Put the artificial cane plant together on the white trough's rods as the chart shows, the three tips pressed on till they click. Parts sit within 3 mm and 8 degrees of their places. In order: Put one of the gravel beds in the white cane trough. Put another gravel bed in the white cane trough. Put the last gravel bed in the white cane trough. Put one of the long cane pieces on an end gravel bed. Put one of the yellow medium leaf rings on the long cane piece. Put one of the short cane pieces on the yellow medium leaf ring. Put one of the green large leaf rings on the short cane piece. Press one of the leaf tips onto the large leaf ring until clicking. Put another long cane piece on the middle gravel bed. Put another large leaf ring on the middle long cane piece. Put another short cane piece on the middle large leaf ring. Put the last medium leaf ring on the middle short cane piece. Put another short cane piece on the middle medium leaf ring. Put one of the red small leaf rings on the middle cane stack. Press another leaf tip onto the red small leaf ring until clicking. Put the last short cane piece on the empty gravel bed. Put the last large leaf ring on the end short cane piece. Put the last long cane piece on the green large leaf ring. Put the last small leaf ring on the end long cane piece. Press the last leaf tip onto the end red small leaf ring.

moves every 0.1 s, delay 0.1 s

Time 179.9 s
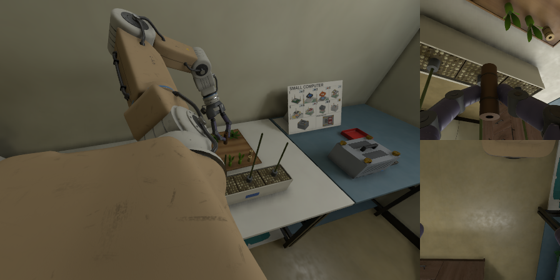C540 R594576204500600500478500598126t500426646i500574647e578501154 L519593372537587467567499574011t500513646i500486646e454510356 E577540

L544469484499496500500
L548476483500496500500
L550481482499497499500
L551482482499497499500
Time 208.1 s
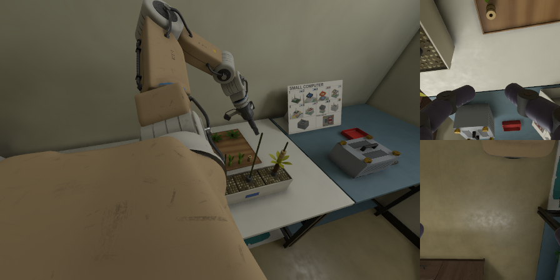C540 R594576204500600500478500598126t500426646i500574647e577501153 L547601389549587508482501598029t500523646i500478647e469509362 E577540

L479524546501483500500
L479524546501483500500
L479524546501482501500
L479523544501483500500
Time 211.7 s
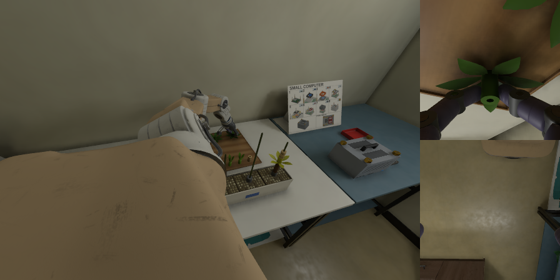C540 R594576204500600500478500598126t500426646i500574647e577501153 L536645437536587535430500572011t500514645i500486646e486561368 E577540

L498492498
L498488498
L499484498
L499480498
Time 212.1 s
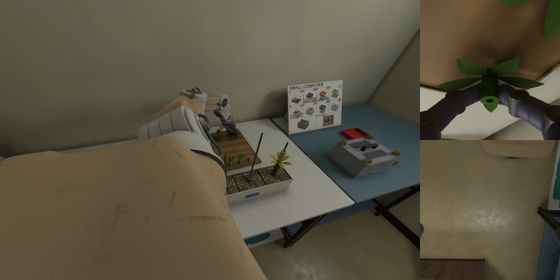C540 R594576204500600500478500598126t500426646i500574647e577501153 L536640437536587535430500572011t500514645i500486646e484559369 E577540

L499478498
L499481497
L499484497
hold
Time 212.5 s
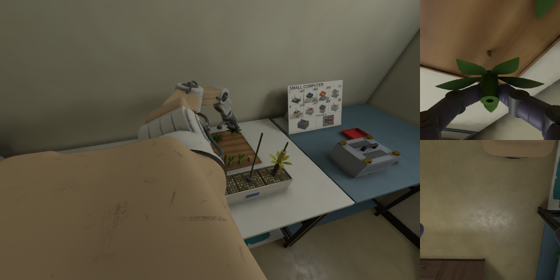C540 R594576204500600500478500598126t500426646i500574647e577501153 L536634437536587535430500572011t500514645i500486646e481554370 E577540

hold
hold
L499497498
L499495498
L499486497
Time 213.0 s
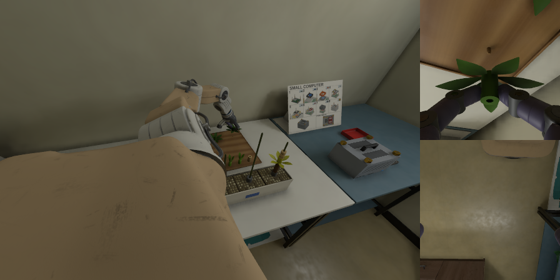C541 R594576204500600500478500598126t500426646i500574647e577501153 L536633437536587535430500572011t500514645i500486646e481553370 E577540

L499474495500501500500
L500462488500506500500
L502455479500511500500
L505457466500518500500
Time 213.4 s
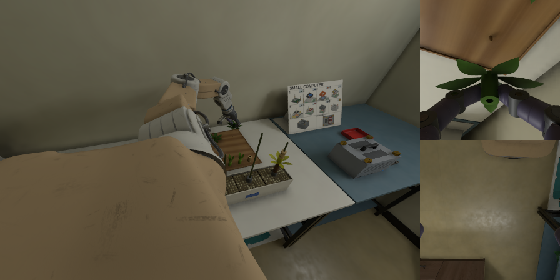C541 R594576204500600500478500598126t500426646i500574647e577501153 L537620433538587532436500577011t500514645i500486646e476541370 E577540

L507463454500524500500
L508468448499527500500
L508468448499527499500
L509468449499528499500
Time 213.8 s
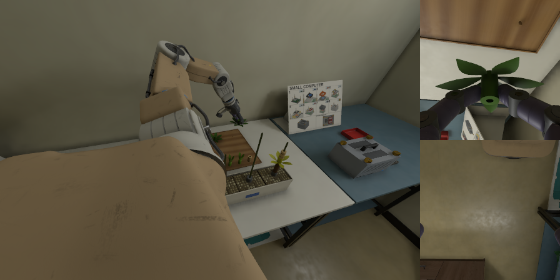C540 R594576204500600500478500598126t500426646i500574647e577501153 L541607414547587518465499594011t500514645i500486646e469522367 E577540

L509468449499528500500
L510467449499528500500
L511467450499528500500
L511467450499528500500e503477491
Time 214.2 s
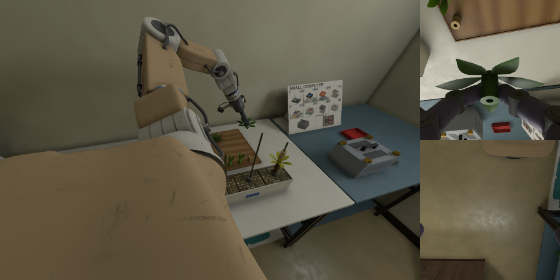C540 R594576204500600500478500598126t500426646i500574647e577501153 L545594393550587499503499600011t500514645i500486646e466512363 E577540

L511467450499528500500
L512468449499529500500
L514469450499529499500
L521473452499528499500
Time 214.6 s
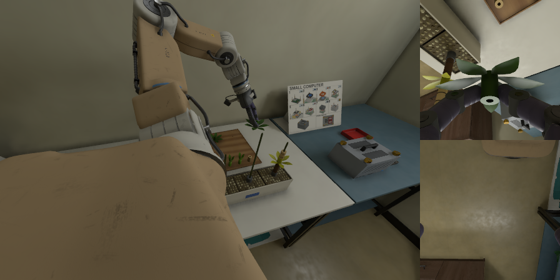C540 R594576204500600500478500598126t500426646i500574647e577501154 L550582373545587480541499591011t500514645i500486646e469504359 E577540

L529477455499527500500
L533486459499523500500
L534493462499519499500
L528500470499512499500
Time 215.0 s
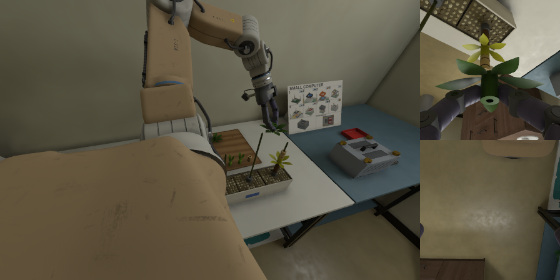C540 R594576204500600500478500598126t500426646i500574647e577501154 L561576357537587468566500575011t500514645i500486646e483499358 E577540

L519503479
L509501489
L503499495
hold
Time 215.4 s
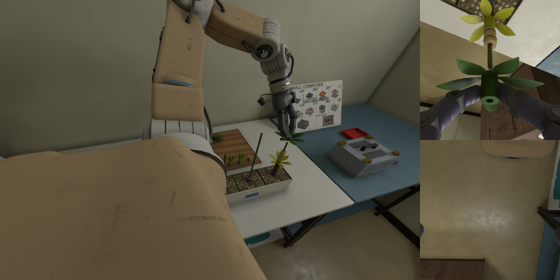C540 R594576204500600500478500598126t500426646i500574647e577501154 L568578350535587464571500570011t500514645i500486646e488499358 E577540

hold
L500499499
L500501500
L499503500
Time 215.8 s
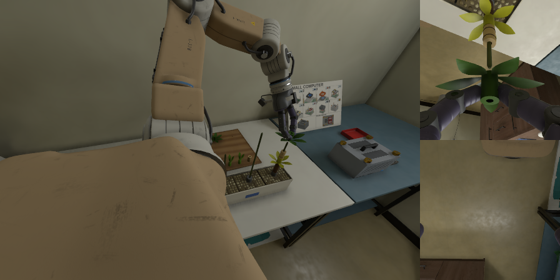C540 R594576204500600500478500598126t500426646i500574647e577501154 L568578350535587464571500570011t500514645i500486646e488499359 E577540

L499504499
L499506499
L499508498
L498511498
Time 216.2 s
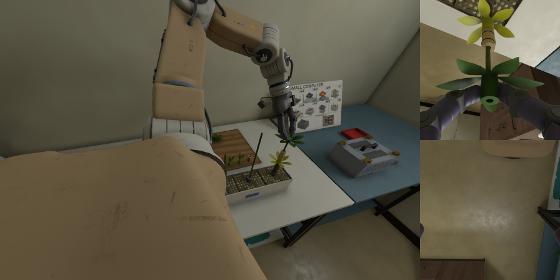C540 R594576204500600500478500598126t500426646i500574647e577501154 L568581350535587464571500570011t500514645i500486646e489501359 E577540

L499514499
L499517499
L499519499
L499515499
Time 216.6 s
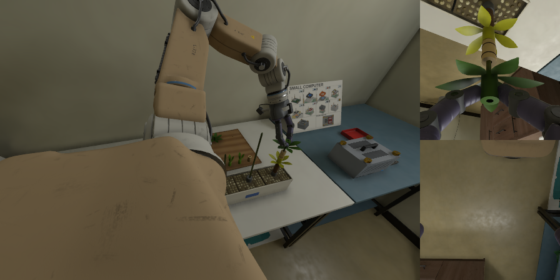C540 R594576204500600500478500598126t500426646i500574647e577501154 L568590350535587464571501570011t500514645i500486646e491504361 E577540

L499509499
hold
hold
L499498499
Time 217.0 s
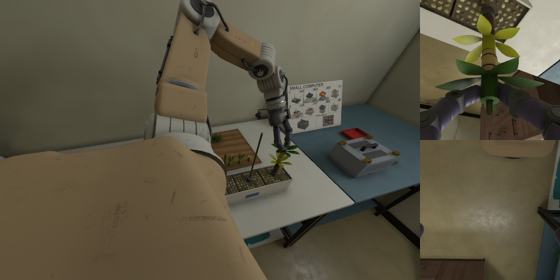C540 R594576204500600500478500598126t500426646i500574647e577501154 L568591350535587464571500570011t500514645i500486646e491505362 E577540

hold
Lt500490496i500516493
Lt500496499i500506498
Lt500501500i500499500
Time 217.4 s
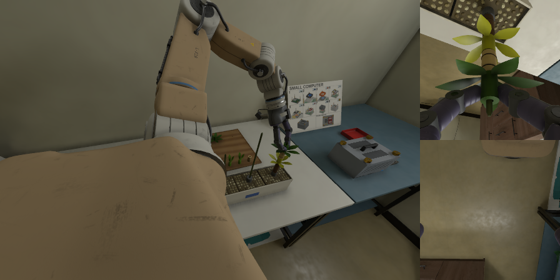C540 R594576204500600500478500598126t500426646i500574647e577501154 L568591350535587464571500570012t500514646i500485646e491505362 E577540

Lt500503500i500497500
Lt500503500i500497500
hold
hold
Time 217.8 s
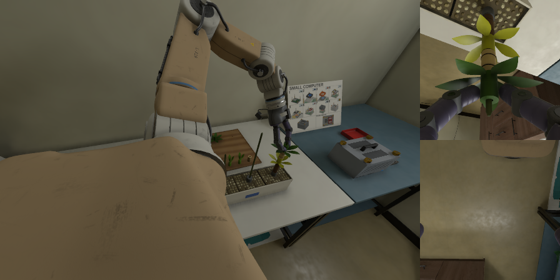C540 R594576204500600500478500598126t500426646i500574647e577501154 L568591350535587464571500570018t500517646i500482646e491505362 E577540

hold
L498498499t500504500i500497500
L494492503
L488485509t500505500i500497500
L481478518i500498500
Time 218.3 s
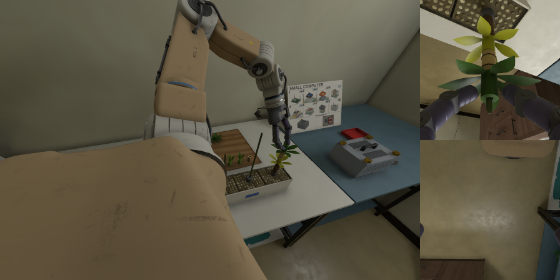C540 R594576204500600500478500598126t500426646i500574647e577501154 L566589352535587464571500570025t500521646i500480646e488504362 E577540

L475478526500499500500
L469493529500497500500
L464511528500495500500
L461525524500495501500e479510503
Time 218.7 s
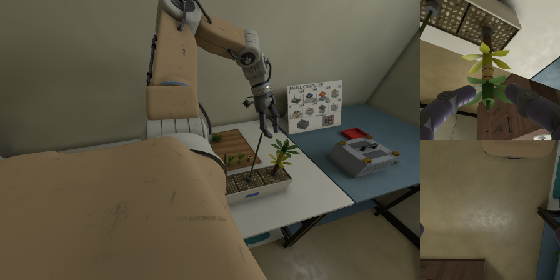C540 R594576204500600500478500598126t500426646i500574647e577501154 L554586364537586466568500573028t500523646i500479646e478505362 E577540

L460532520501495501500e481511503
L460535518501495501500e482513503
L460535517501494500500e483514503
L460535517500494500500
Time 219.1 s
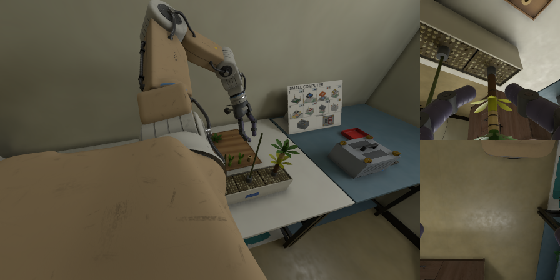C540 R594576204500600500478500598126t500426646i500574647e577501153 L537602374540586469561500579028t500523646i500478646e470510362 E577540

L461535517500495501500
L460536517501495501500
L462535516501495501500
L468535514501495500500
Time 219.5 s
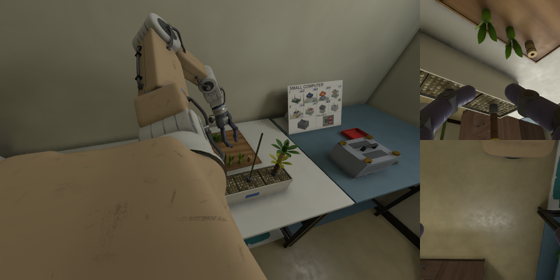C540 R594576204500600500478500598126t500426646i500574647e577501153 L523616381541586471557500582028t500523646i500478646e466516364 E577540

L475536510501495500500
L487532504501495500500
L497525499
L502513497500498500500
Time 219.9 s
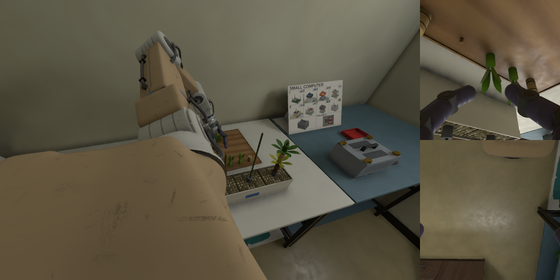C540 R594576204500600500478500598126t500426646i500574647e578501153 L517630383543586474552500586028t500523646i500478646e466524366 E577540

hold
hold
hold
L502504497
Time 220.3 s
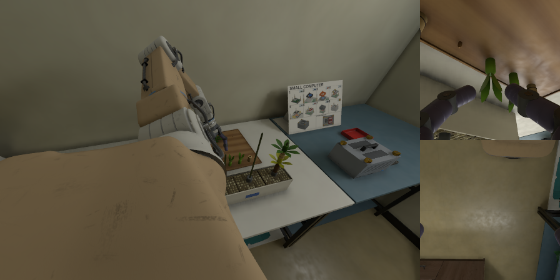C540 R594576204500600500478500598126t500426646i500574647e577501153 L518631383543586474551500586028t500523646i500478646e466525367 E577540

L506511496
L509518494
L511521493
L511522492
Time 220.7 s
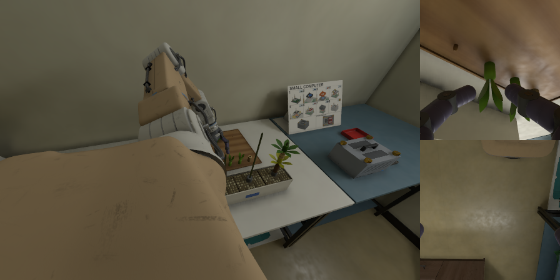C540 R594576204500600500478500598126t500426646i500574647e577501153 L521638381543586474551500586028t500523646i500478646e468531368 E577540

L510520492t500497500i500502500
L508516494t500495499i500508498
L506512495t500498500i500502500
L503507497t500495498i500509497
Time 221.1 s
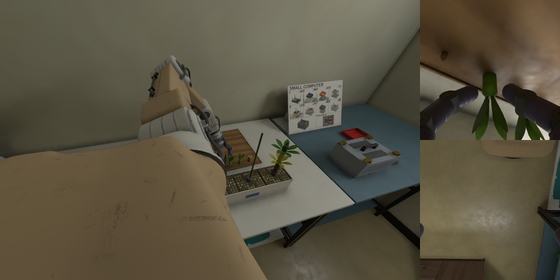C540 R594576204500600500478500598126t500426646i500574647e577501153 L525646379543586474551500586020t500519645i500483646e470538369 E577540

L501503497t500501501i500498501
L500500498i500497501
Li500495502
hold
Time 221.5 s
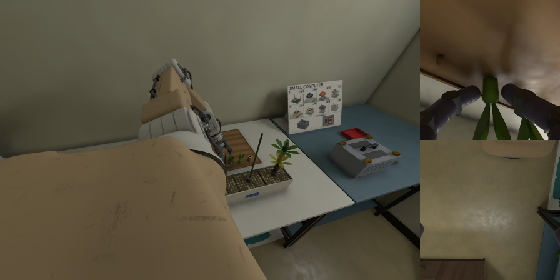C540 R594576204500600500478500598126t500426646i500574647e577501153 L525647379543586474551500586022t500520646i500481646e471539370 E577540

Lt500495500i500504500
Li500505500
Lt500495500i500505500
Lt500495500i500505500
Lt500499500i500501500
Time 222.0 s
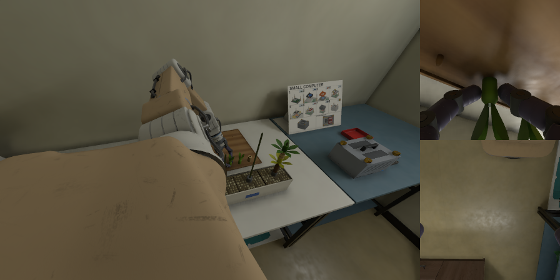C540 R594576204500600500478500598126t500426646i500574647e577501153 L525647379543586474551500586013t500515646i500485647e471539370 E577540

Lt500491496i500514494
Lt500483492i500526487
Lt500478488i500533481
L499498499
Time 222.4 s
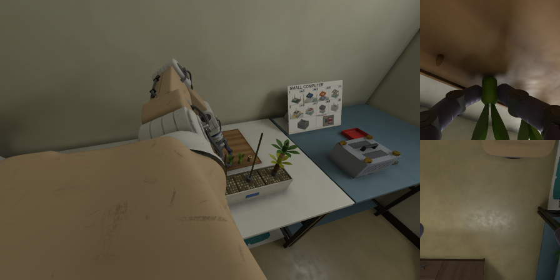C540 R594576204500600500478500598126t500426646i500574647e577501153 L525647379543586474551500586009t500513645i500487646e471539369 E577540

L499496499t500480490i500529484
L499493499t500487495i500520491
L499488499t500491497i500515494
L499484499
